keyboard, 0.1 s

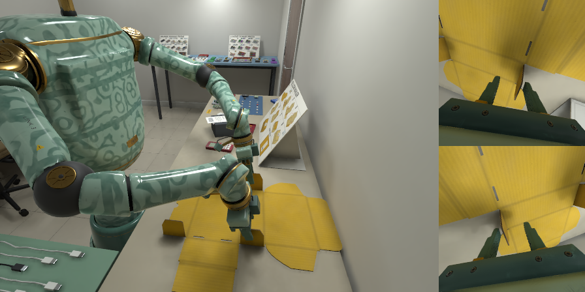R 75 498 420, 29 94 16, 14 -21 97, 50. L 105 498 630, 23 94 -24, 14 21 97, 50. Base. Camera 1416, 0 51 86, 100 1 0

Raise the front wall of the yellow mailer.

R> a8 r4 s1 k1 L> d5 f1 i3 j1 x5
